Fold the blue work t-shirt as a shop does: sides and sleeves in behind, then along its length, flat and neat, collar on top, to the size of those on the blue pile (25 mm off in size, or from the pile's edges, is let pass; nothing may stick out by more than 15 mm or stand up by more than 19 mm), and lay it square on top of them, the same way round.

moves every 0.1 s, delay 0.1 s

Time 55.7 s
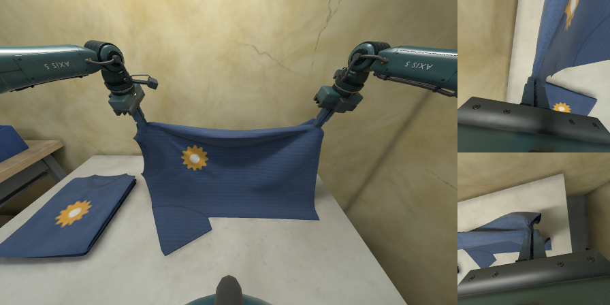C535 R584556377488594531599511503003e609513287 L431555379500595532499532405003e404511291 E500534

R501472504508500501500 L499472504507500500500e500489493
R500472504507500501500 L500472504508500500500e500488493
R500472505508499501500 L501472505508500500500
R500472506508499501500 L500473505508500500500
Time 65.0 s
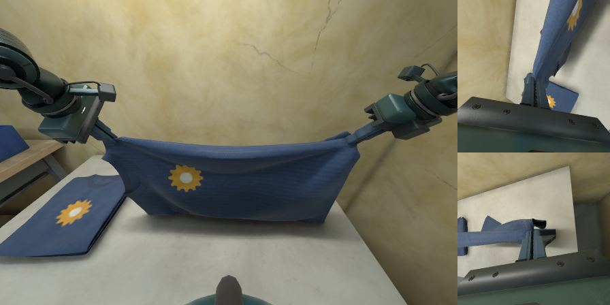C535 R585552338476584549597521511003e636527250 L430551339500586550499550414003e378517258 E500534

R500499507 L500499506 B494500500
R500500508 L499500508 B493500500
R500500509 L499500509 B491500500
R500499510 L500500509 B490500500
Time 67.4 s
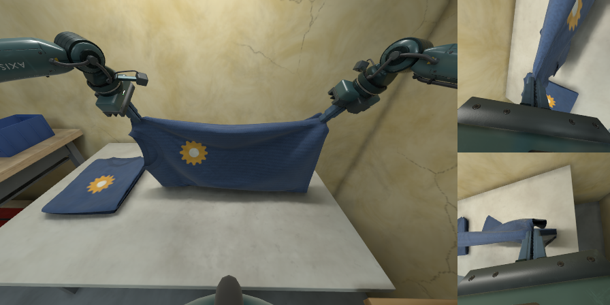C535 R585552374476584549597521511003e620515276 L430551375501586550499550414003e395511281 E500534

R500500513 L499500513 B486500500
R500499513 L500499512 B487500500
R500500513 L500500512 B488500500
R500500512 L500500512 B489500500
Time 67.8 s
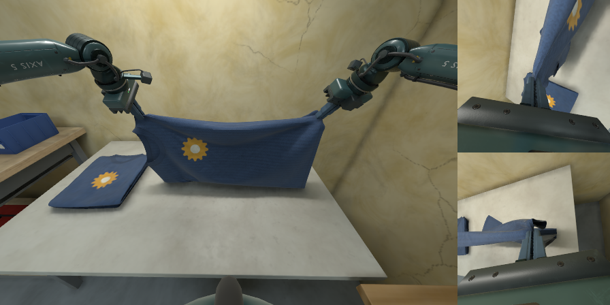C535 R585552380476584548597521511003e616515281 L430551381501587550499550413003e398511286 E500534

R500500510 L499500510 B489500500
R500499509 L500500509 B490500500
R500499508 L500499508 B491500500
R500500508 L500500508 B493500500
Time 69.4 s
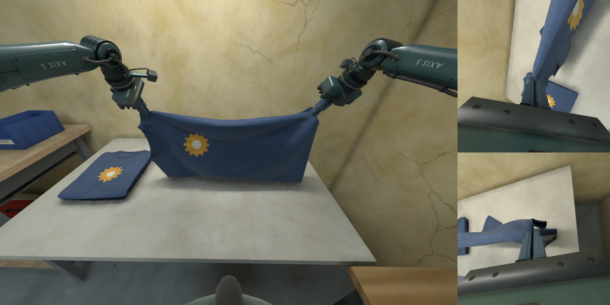C535 R585552388476584548597521511003e611516288 L430551389501586550499550414003e404513291 E500534

hold
hold
hold
hold
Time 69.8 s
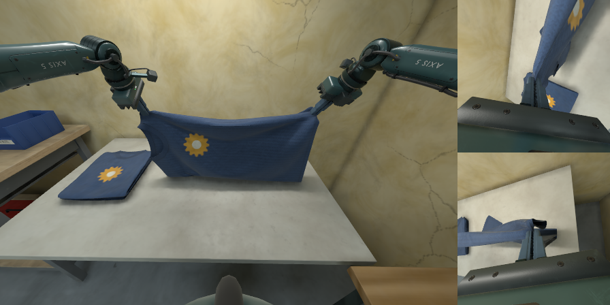C535 R585552388476584548597521511003e611516288 L430551389501586550499550414003e404513291 E500534

hold
hold
R500501497 L500501498
R500504495499500500500 L500504495499500500500
R501506492 L500506492
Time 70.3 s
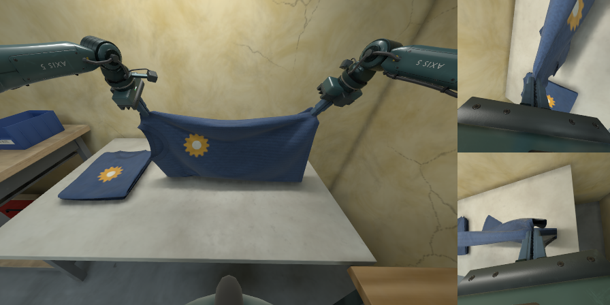C535 R585553387476584548597521511003e611516287 L431552388501587550499550413003e403513291 E500534

R500508489498500500500 L499507490498500500500
R500509487497500500500 L499509487
R500511485497500500500 L500512485498500500500
R500514481497500500500 L500514483497500500500
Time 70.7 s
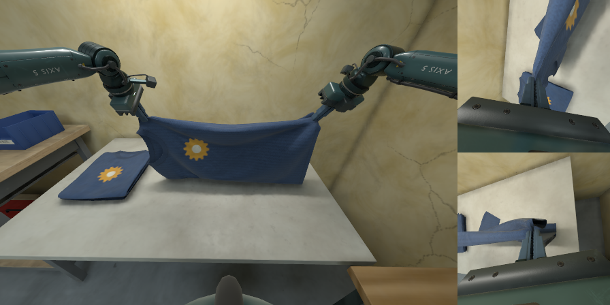C535 R584557381476586545597521510003e615516284 L430556383501588548499548412003e399514288 E500534

R501516479496500500500 L500515481497500500500
R501517479496500500500 L500516480497500500500
R500517478496500500500 L500517480497500500500
R500517478496499500500 L499517480497500500500
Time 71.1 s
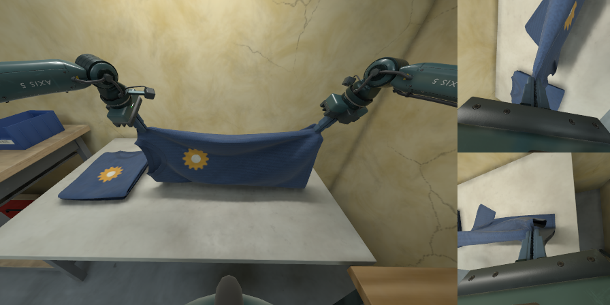C535 R584564372476588540597522509003e621518278 L430564374500590544499544410003e394515284 E500534

R501517479496499500500 L500517480497500500500
R501517479496500500500 L500517480497500500500
R500516479496500500500 L500517480497500500500e492502491
R500516479496500500500 L500516480497500500500
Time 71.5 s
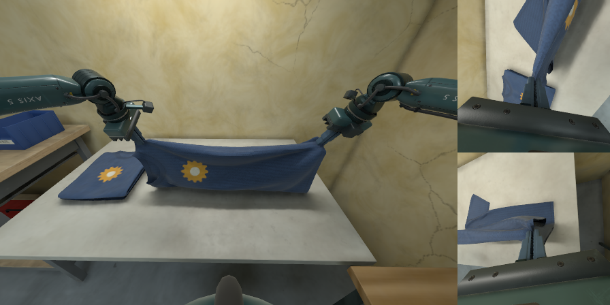C535 R584573361476591534597522508003e625521273 L430572364500591540499540409003e389517279 E500534

R500517479496500500500e508503488 L499516480497500500500
R500517479496500501500 L499518480497500500500
R500517479496500500500 L500518481
R501518479496500500500e509514490 L500517481498500500500
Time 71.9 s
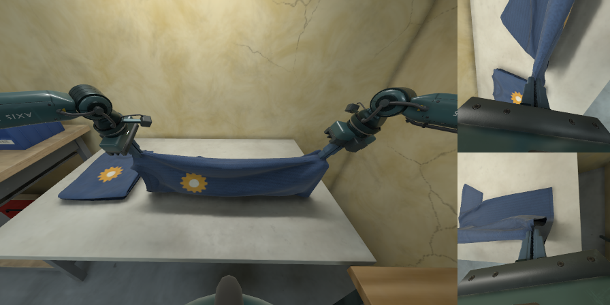C535 R584580353476592530597523507003e629523269 L430579357500593538499538407003e385520275 E500534

R501517479496500500500 L500517481497500500500
R501517479497500500500 L500517481e491515493
R500517479497500500500 L500517481498500500500e490514491
R499517479496500500500 L499517481498499500500
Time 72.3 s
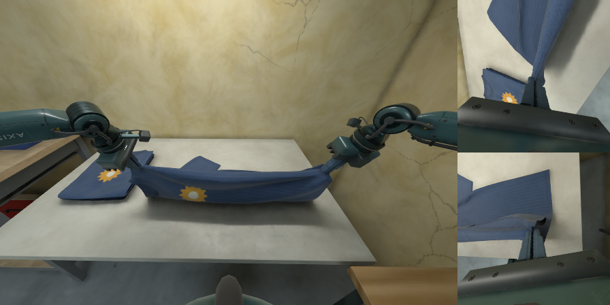C535 R584587344476594525597523505003e632528264 L430587348501594535499535406003e381525271 E500534

R500518479496500500500 L500517481498500500500
R501518479496500500500 L500518480498500500500
R500518479496500500500e506514490 L500518481498500500500
R500517480496500500500 L499517482498500500500e493513491
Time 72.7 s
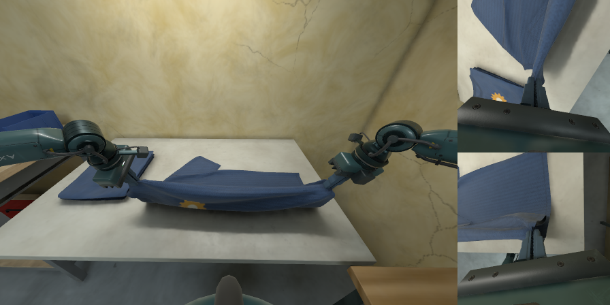C535 R584596333476595519597523504003e635533259 L430596339501595532499532405003e378529268 E500534

R501517480496500501500 L499517482498500500500e493515491
R500517480496500501500 L500518481
R500518480497500500500 L500517481499500500500
R500516482497500500500 L500516483498500500500
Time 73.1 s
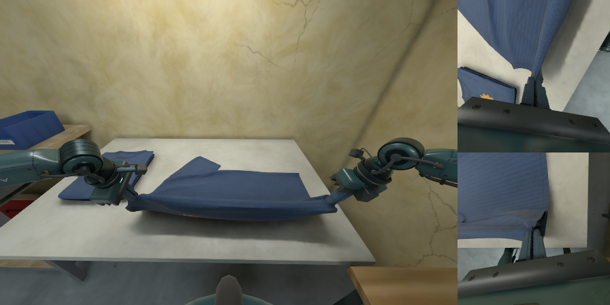C535 R584603325476596515597524503003e637537255 L429603331501595531499531405003e375534263 E500534

R500513484497500500500 L500514486
R500512487497500500500e503508493 L500512488
R500509489498500500500 L500509490499500500500e497509494
R501507492 L499507493
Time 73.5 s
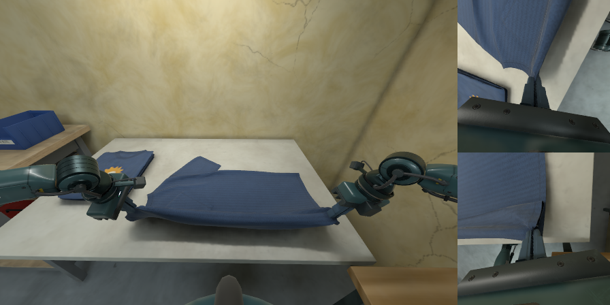C535 R584608319476596511597524502003e637540252 L429607326501596529499529404003e374537261 E500534

R501504495499500500500 L499505495
R500502497
L500501499
hold
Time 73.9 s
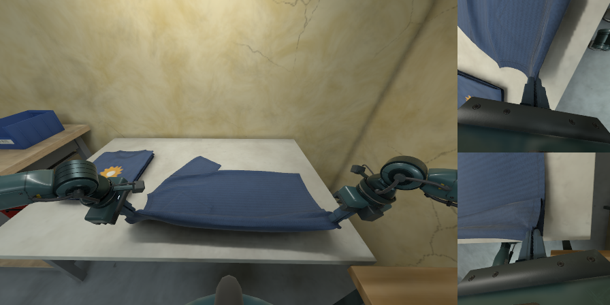C535 R584609318476596510597524502003e638541251 L429609324501596529499529404003e374538260 E500534

hold
hold
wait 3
R500502499 L500501498
R500504497499500500500 L500504496
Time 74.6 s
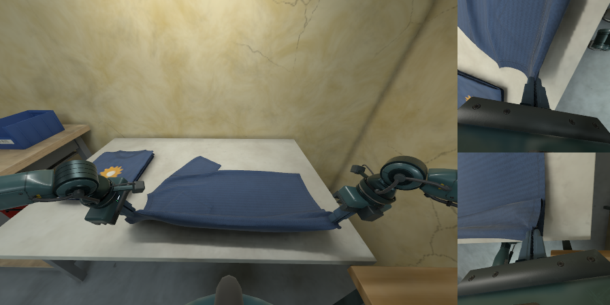C535 R584609317476596510597524502003e638541251 L429609324501596529499529404003e374538260 E500534

R500506495 L500506494
R500507493499500500500 L500508492
R500510491498500500500 L500510490
R500512490498500500500 L500512489499500501500
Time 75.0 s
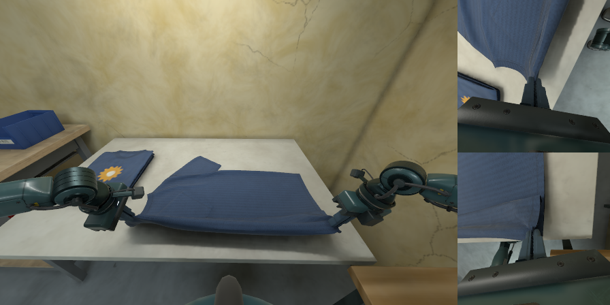C535 R584613315476597508597524501003e638541250 L429612321501596529499529404003e373540258 E500534

R501512490498500500500 L500512488
R501512490498500500500 L500512488499500500500
R500513490 L500513488
R500513491499500500500 L500513488499500500500
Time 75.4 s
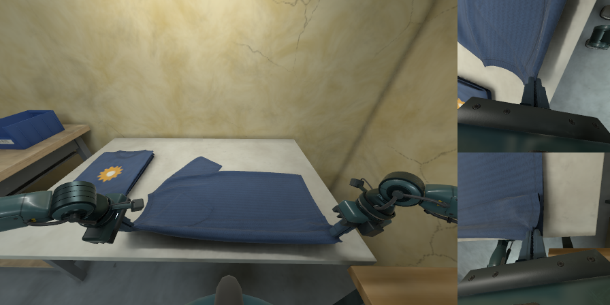C535 R584619310476597506597524501003e638543248 L429619315500596528499528404003e373542256 E500534

R500513491 L500513489
R500513491499500500500 L500514489499500500500
R500513491 L500514489
R500513492499500500500 L499513490499500500500
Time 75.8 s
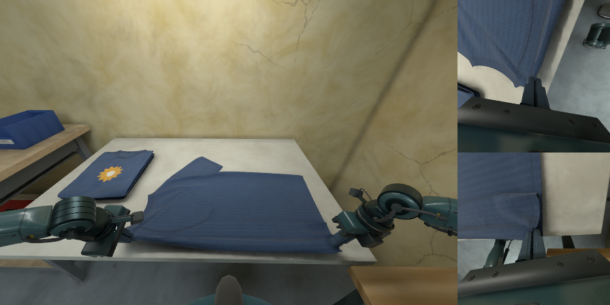C535 R584624306476597505597524501003e638544247 L429624311500596527499527404003e372543255 E500534

R500512492e500500500 L500512490e499507496
R500509494e500501499 L500510492499500500500e500507495
R500506496e499502498 L499507494
R500505497499500501500e499502498 L500505497
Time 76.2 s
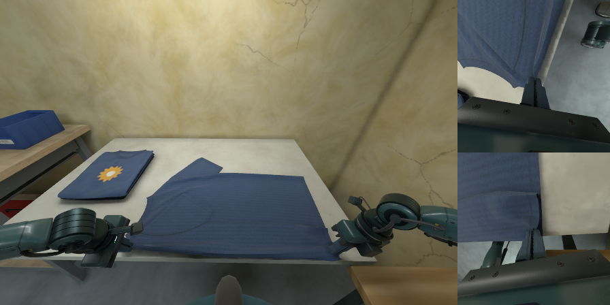C535 R584629303476597504597524501003e639545247 L429629307500597526499526403003e372546253 E500534

R500503498e499501499 L500503498
Re499501499
R500500500
hold
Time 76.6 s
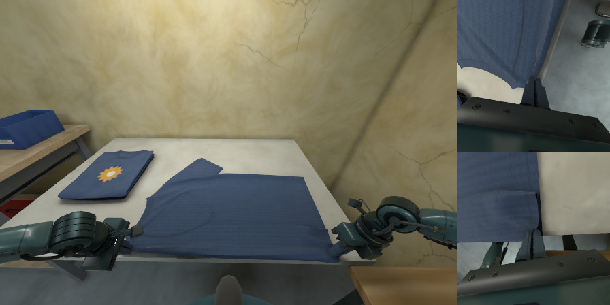C535 R584630303475597503597525500003e639545247 L429629307500597526499526403003e372546253 E500534

hold
R501499500500500500510 L500500499500500500510
R503499500500500500515 L500499498500500500515
R504499500 L500499497
R504499500500500500511 L500499497500500500510
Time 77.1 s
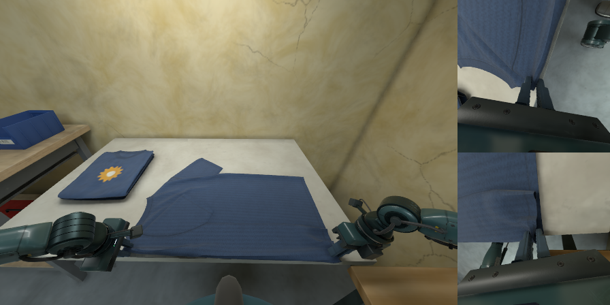C535 R585629303475597503597525500018e639545246 L429629306500597526499526403018e372546252 E500534

R504499500 L500499497
R504499500500500500510 L500499497500500500509
R504499500 L500499498
R504499500 L500499498
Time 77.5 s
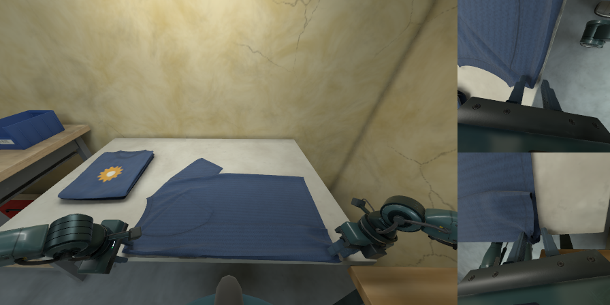C535 R587629303475597503597525501037e639545244 L429629305500597526499526403036e371546251 E500534

R503496500500500499500 L500496498499500500500
R503492501 L501492499498500500503
R503487501500500499500 L501488500498500500500
R503483501500500498505 L500484500497500500500
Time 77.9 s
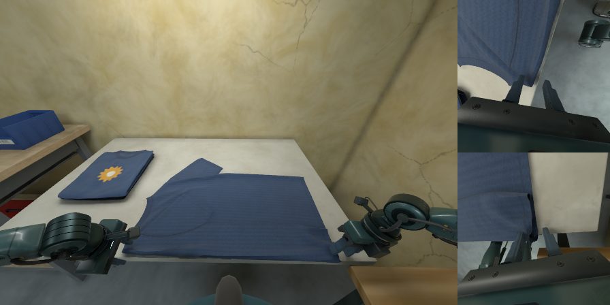C535 R588626303476597503597524500037e639545243 L429626304500597524499524403039e371546250 E500534

R503479502500500497500 L500479500496500500500
R504476504500499496503 L501476502496500500504
R503475508501495496500 L502475505495500500500
R502476510501491496500 L504476509495500500500
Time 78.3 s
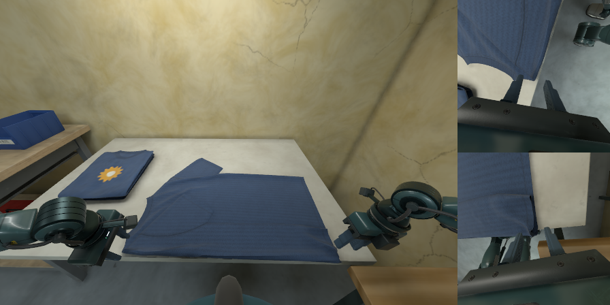C535 R590615305482598503598518504043e639545242 L430615305500598518499518402043e371544251 E500534

R502478513500487496500 L505479513495500500500
R502481514500485496500 L506481515495500500500
R501485514501486496500 L506484514496500500500
R500488512501488497500 L505487513498500500500
